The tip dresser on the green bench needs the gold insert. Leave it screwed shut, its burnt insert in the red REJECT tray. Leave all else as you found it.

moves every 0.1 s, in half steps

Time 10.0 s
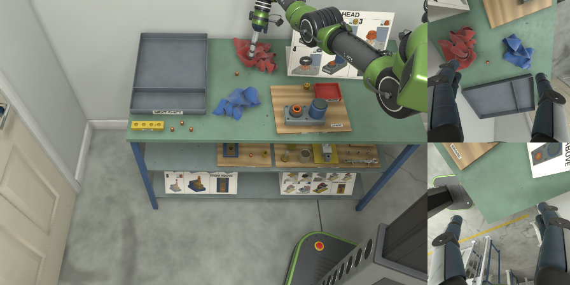C558 R686771504500600500536500593126t500425646i512574647m488574647e704691437 L545771533500600500464500407126t500575645i512426647m488426647e581697470

R503496490 L504496491
B501501503
B502503511
B504506522
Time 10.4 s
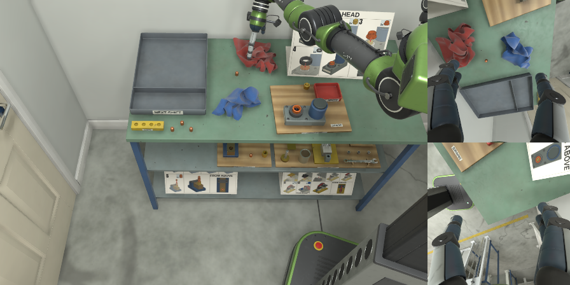C558 R683771505500600500534500594126t500425646i512574647m488574647e702691438 L541771532500600500466500406126t500575645i512426647m488426647e579695470

B506508533
B508511543
B509514552
B510517561
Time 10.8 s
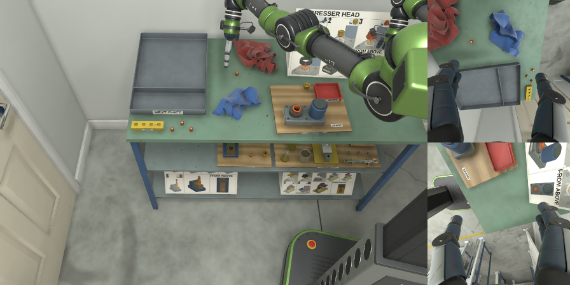C558 R658771512500600500521500598126t500425646i512574647m488574647e688691447 L514771519500600500479500402126t500575645i512426647m488426647e562695464

B512519568
B513520574
B513521578
B513521581
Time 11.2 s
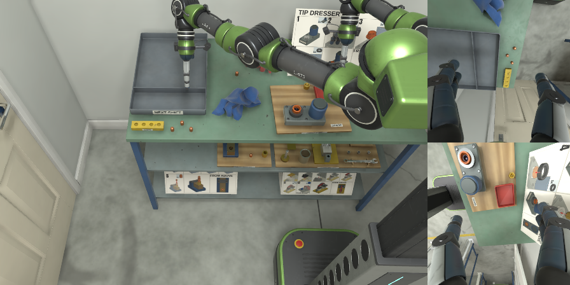C558 R621772516500600500502500600126t500425646i512574647m488574647e660691459 L478772496500600500498500400126t500575645i512426647m488426647e533695449

L507494490 B513522582
B513522581
B513522579
B513520575
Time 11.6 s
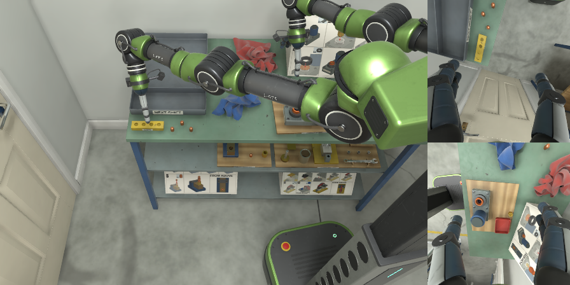C558 R576771511500600500479500598126t500425646i512574647m488574647e627691465 L441772458501600500521500402126t500575645i512426647m488426647e506695425

B512519570
B511517564
B510515556
B508512546
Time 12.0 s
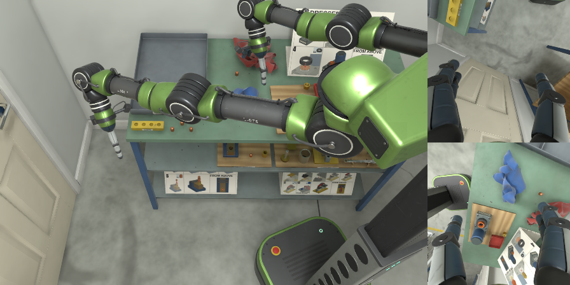C558 R537772498500600500459500591126t500425646i512574647m488574647e600691464 L417772419501600500541500409126t500575645i512426647m488426647e489695402

B506509536
B504506526
B503504515
hold
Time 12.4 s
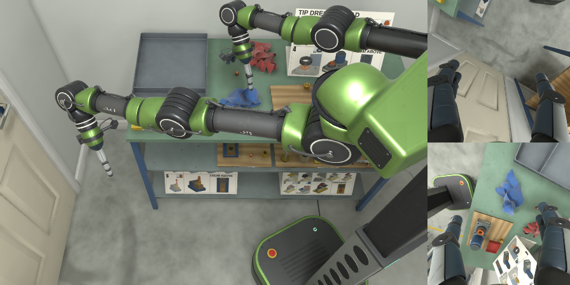C558 R526771493500600500453500588126t500425646i512574647m488574647e589691462 L411772405501600500547500412126t500575645i512426647m488426647e483695391

hold
hold
hold
hold
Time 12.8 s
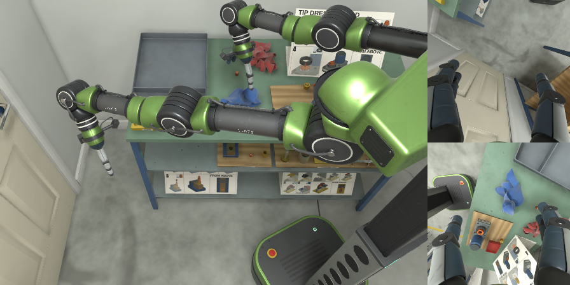C558 R527771493500600500453500588126t500425646i512574647m488574647e589691462 L412771406500600500547500412126t500575645i512426647m488426647e483695391

hold
R478472524513490517500t500507500i500493500m500493500e504518501
R453450552523480534500t500512500i500488500m500488500e511536498
R441434578533468546500t500511500i500489500m500489500
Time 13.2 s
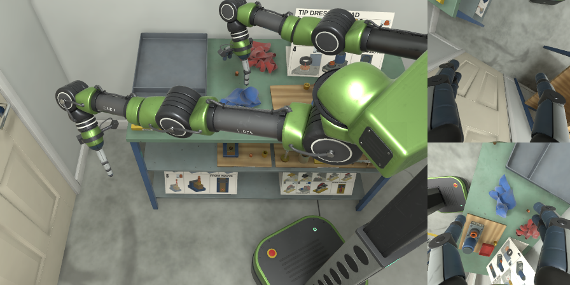C558 R521768498491599506449490585113t500434646i512564647m488564647e589694462 L411771405500600500547500412126t500575645i512426647m488426647e482694391

R449434584539458548500t500511499i500490499m500490499
R469442581543452546500t500511500i500489500m500489500
R485452578545446540500t500511500i500489500m500489500
R504466570545442533500t500512500i500488500m500488500
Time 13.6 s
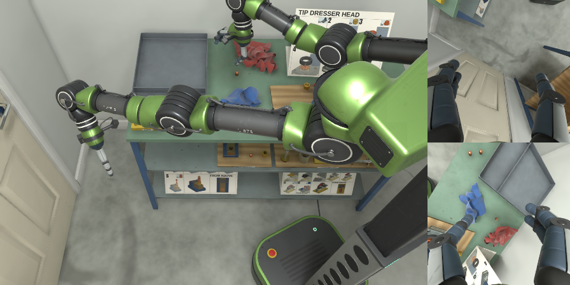C558 R515759511464591521435460564088t500447646i512552647m488552647e594706461 L411771406500600500547500412126t500575645i512426647m488426647e482694391

R523480561546440526500t500511500i500489500m500489500
R543498546545436516500t500503500i500498500m500498500
R563514533544434507500t500512499i500491500m500491500
R583532515541434498500t500503500i500498500m500498500
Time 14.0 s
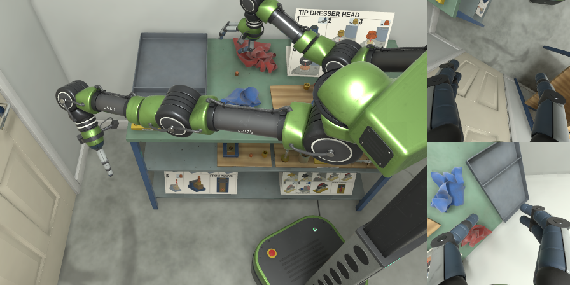C558 R520759519448581526424442528067t500458645i512543647m488543647e603720458 L411771406501600500547500412126t500575645i512426647m488426647e482694391

R601548497540434489500t500512499i500490499m500490499
R617564478535434479500t500497500i500501500m500501500
R630578463531436471500t500497500i500501500m500501500
R642592447526438464500
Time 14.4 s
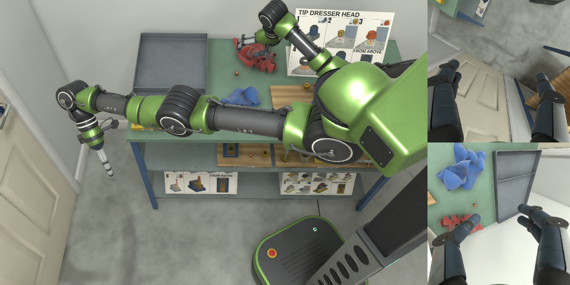C558 R535767517447581523416447493064t500459645i512541647m488541647e615736451 L412771406501600500547500412126t500575645i512426647m488426647e482694391

R650602436520440458500 L510496497
R655612425513442451500
R657620419507446446500
R657626416499450443500
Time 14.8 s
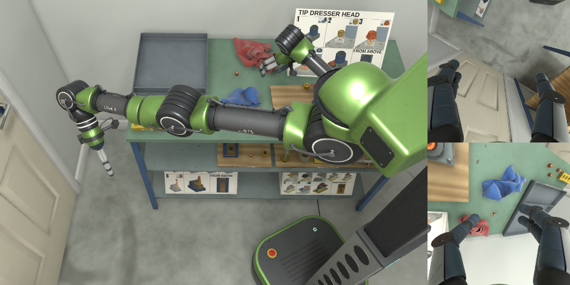C558 R561787505464592515413473459067t500457645i512541647m488541647e631749438 L412771406500600500547500412126t500575645i512426647m488426647e482694391

R655632415492454440500
R648636417484460439500
R637630423481466442500
R599596445484476457500
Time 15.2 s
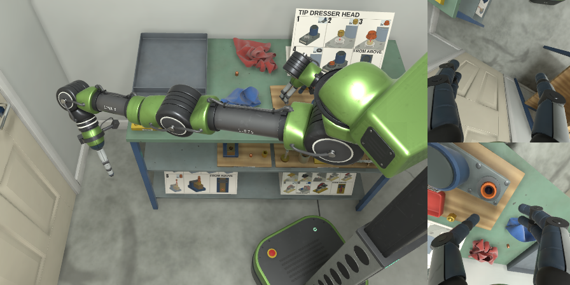C558 R584807492493600503419496442067t500457645i512541647m488541647e642755429 L412771405500600500547500412126t500575645i512426647m488426647e482693391

R558556468
hold
hold
hold
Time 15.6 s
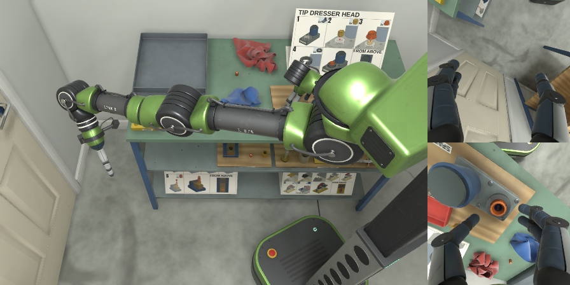C558 R589812490500600500421500438067t500457645i512541647m488541647e645756427 L412771406500600500547500412126t500575645i512426647m488426647e482693391

hold
hold
R503498500
R504498501
R506496499
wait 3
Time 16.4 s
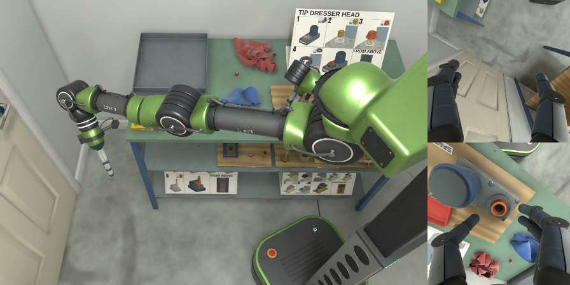C558 R589812490500600500421500438067t500457645i512541647m488541647e645756426 L412771406500600500547500412126t500575645i512426647m488426647e482693391

hold
R503512502t500503500i500498500m500498500
R503526502t500507500i500495500m500495500
R503544502t500503500i500498500m500498500
R504554501t500499500
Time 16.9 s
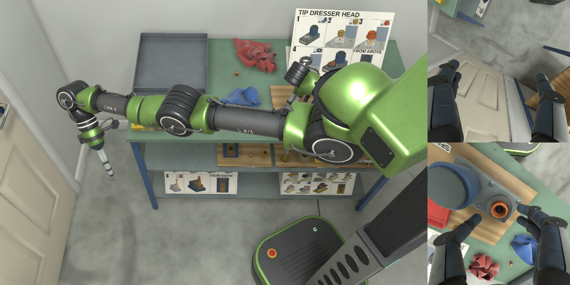C558 R589815490500600500421500438059t500462645i512539647m488539647e645756427 L412771406500600500547500412126t500575645i512426647m488426647e482693391

R503558500i500501500m500501500
R503556500t500505500i500496500m500496500
R503542500500502500500t500505500i500495500m500495500
Rt500505500i500495500m500495500
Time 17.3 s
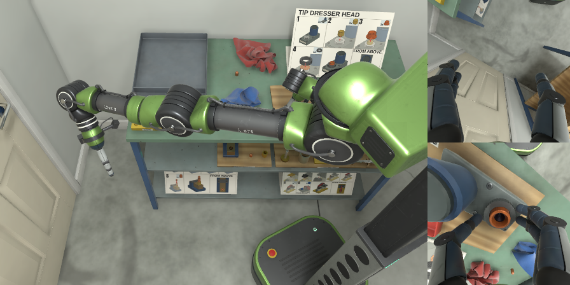C558 R589824490500600500421500438056t500464646i512536647m488537647e644756427 L412771406500600500547500412126t500575645i512426647m488426647e482693391

R503510500t500505500i500495500m500499500
R503504500t500501500i500499500
Rt500509498i500493499m500492499
R503502500500492500500t500518495i500486497m500484497
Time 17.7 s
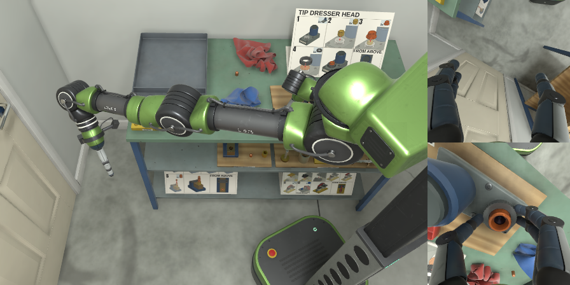C558 R589825490500600500421500439052t500466645i512534647m488536647e644756427 L412771405500600500547500412126t500575645i512426647m488426647e482693391

R503502500500452500500t500525492i500480495m500479495
R503502500500408500500
R503500500502372501500t500525492i500480495m500479495
R502500497502354501500t500524493
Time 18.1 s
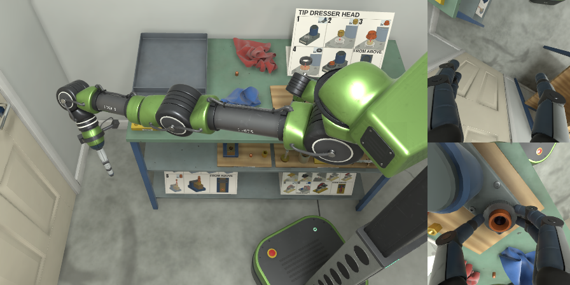C558 R590825490500600499447499415049t500468645i512533646m488535646e649757424 L412771406500600500547500412126t500575645i512426647m488426647e482693392

R502500497502346501500
R502500497502352501500
R502500497503390502500
R502500497503434502500
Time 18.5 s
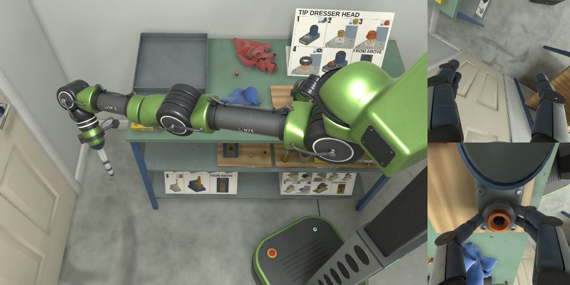C558 R589825491501600499513499401049t500466645i512531646m488533646e658759417 L412771406500600500547500412126t500575645i512426647m488426647e482693391

hold
hold
hold
hold
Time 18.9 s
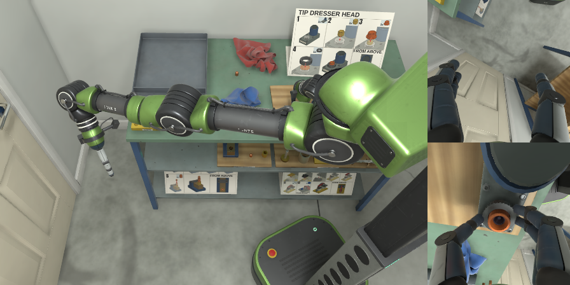C558 R589825491500600501532500405049t500466645i512531646m488533646e659759416 L412771405500600500547500412126t500575645i512426647m488426647e482693391

hold
R504500495t500520495i500487497m500485497
Rt500507499i500495499m500495499
Rt500499500i500501500m500501500
R504498495500502500500t500498500i500502500m500502500
R503496490500516500500t500498500i500503500m500503500
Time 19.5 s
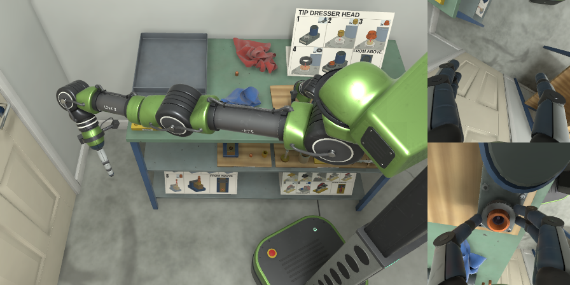C558 R589825490500600500532500405054t500463645i512533646m488535646e660759416 L412771405500600500547500412126t500575645i512426647m488426647e482693391

R502494487500530500500t500497500i500504500m500505500
R500490483500544500500t500490500i500512500m500510500
R497490480500546500500t500490500
R482490474500536500500t500492500
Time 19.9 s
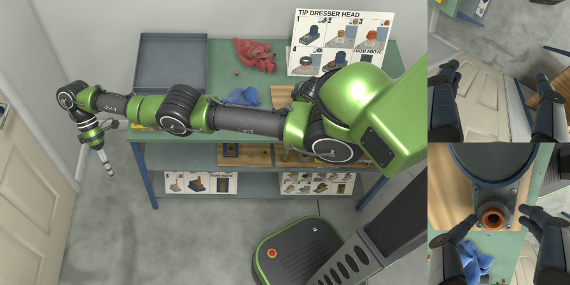C558 R589824488500600500512500401074t500452645i512543646m488544646e659759416 L412771405500600500547500412126t500575645i512426647m488426647e482693391

R462494470t500497500i500504500
R454496457t500501500
R458498445t500503501
R479500433t500505501
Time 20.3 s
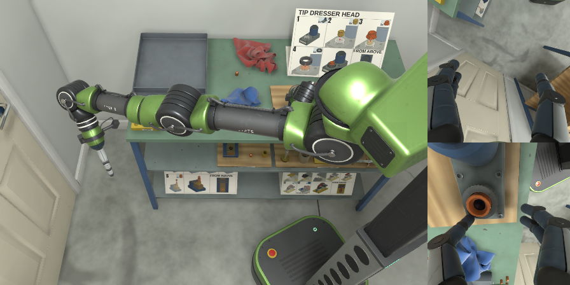C558 R582823482500600501505501400080t500448645i512545646m488545646e656759417 L412771406500600500547500412126t500575645i512426647m488426647e482693392

R500502428t500506501m500501501
R528502431t500507501
R549504442t500508500
R571504460t500507500
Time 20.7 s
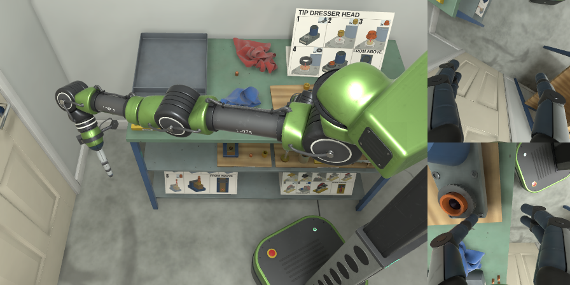C558 R584823472500600501507501400072t500456646i512545646m488546647e661759413 L411772405501600500547500412126t500575645i512426647m488426647e482693391

R580504481
R575500509t500499500
R564500531t500497500
R547498551
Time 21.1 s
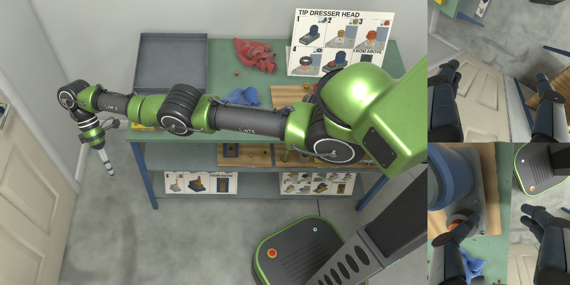C558 R596823473500600500505500400070t500458645i512545646m488546647e669759409 L412771406500600500547500412126t500575645i512426647m488426647e482693392

R529500563t500494500
R504500570t500493500
R482500569t500492500
R458498558t500492500
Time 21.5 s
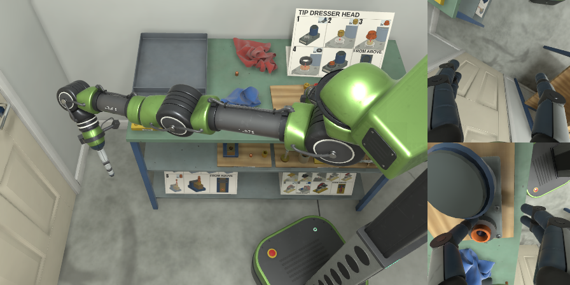C558 R597823483500600500505500400076t500453645i512545646m488546647e666759411 L412771405500600500547500412126t500575645i512426647m488426647e482693392

R442498542
R451498524
R469498509t500501500
Rt500502500
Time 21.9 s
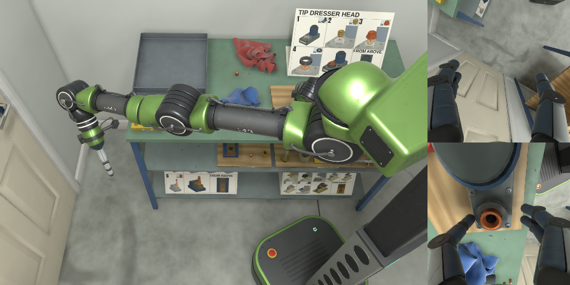C558 R589824487500600500505500400079t500450645i512545646m488546647e659759416 L411772406501600500547500412126t500575645i512426647m488426647e482693391

Rt500503500
Rt500504500
hold
Rt500504500
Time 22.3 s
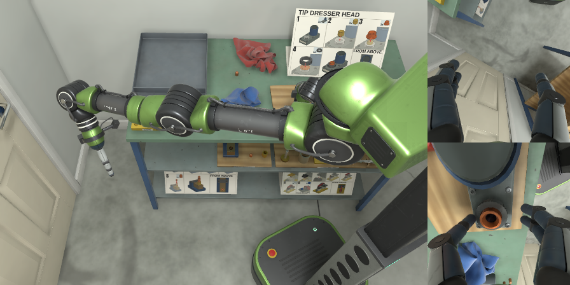C558 R589823487500600500505500400077t500451645i512545646m488546647e658759416 L412771406500600500547500412126t500575645i512426647m488426647e482693392

Rt500504500
R490500493t500504501
R472500485t500504501
R457500471t500505501
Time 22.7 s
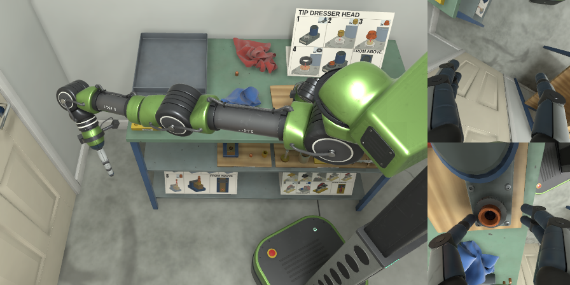C558 R587823486500600501505501400078t500450646i512545646m488546647e658759417 L412771406500600500547500412126t500575645i512426647m488426647e482693392

R452500453t500506500
R466502438t500508500
R488502427
R514502426t500508500
